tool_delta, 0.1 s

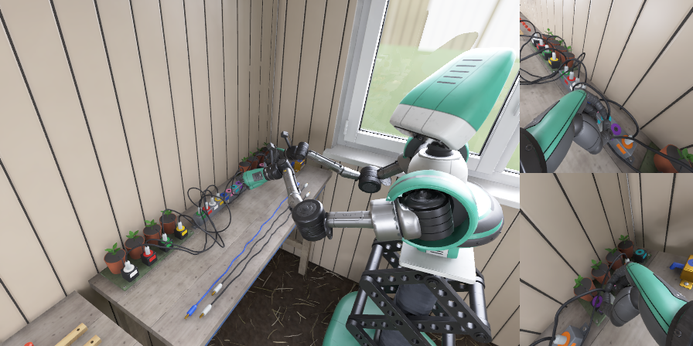R 40 635 1210, -81 59 -1, 5 9 100, 0, tips 17 41 107, 19 54 108, 7 45 62, -10 44 55, -22 42 51. L -53 637 1053, -39 58 71, 86 -5 51, 0, tips 18 -40 107, 19 -53 108, 7 -45 62, -10 -44 56, -22 -42 50. Base. Camera 734, 2 50 87, 100 -3 0

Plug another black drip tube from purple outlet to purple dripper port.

R504500504t502515490i503486492m500500500r500500500l500500500 L504501504t502484489i502515490m500500500r500500500l500501500 B500500500
